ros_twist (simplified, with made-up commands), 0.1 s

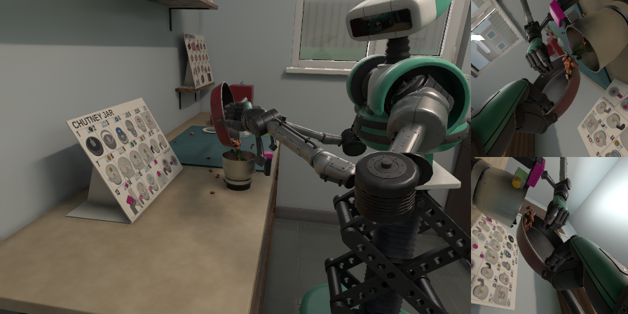R 527 -140 994, 94 34 5, -34 87 35, 0, tips 15 41 124, 21 52 126, 4 52 125, -13 55 121, -27 53 108. L 534 64 1034, 93 -35 -10, 35 93 5, 0, tips 16 -41 124, 22 -52 126, 3 -52 125, -11 -53 120, -27 -58 109. Base. Camera 333 1004 1244, 16 -94 -32, -98 -17 3

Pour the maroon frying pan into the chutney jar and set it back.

right_twist: {linear: {x: 0.000, y: 0.000, z: 0.000}, angular: {x: 0.00, y: 0.00, z: 0.00}}
right_gripper: {position: 0.000}
right_thumb: {thumb_x: 0.000, thumb_y: 0.000, thumb_z: 0.000}
right_index: {index_x: 0.000, index_y: 0.000, index_z: 0.000}
right_middle: {middle_x: 0.000, middle_y: 0.000, middle_z: 0.000}
right_ring: {ring_x: 0.000, ring_y: 0.000, ring_z: 0.000}
right_little: {little_x: 0.000, little_y: 0.000, little_z: 0.000}
left_twist: {linear: {x: 0.000, y: 0.000, z: 0.000}, angular: {x: 0.00, y: 0.00, z: 0.00}}
left_gripper: {position: 0.000}
left_thumb: {thumb_x: 0.000, thumb_y: 0.000, thumb_z: 0.000}
left_index: {index_x: 0.000, index_y: 0.000, index_z: 0.000}
left_middle: {middle_x: 0.000, middle_y: 0.000, middle_z: 0.000}
left_ring: {ring_x: 0.000, ring_y: 0.000, ring_z: 0.000}
left_little: {little_x: 0.000, little_y: 0.000, little_z: 0.000}
cmd_vel: {linear: {x: 0.005, y: 0.000}, angular: {z: 0.00}}
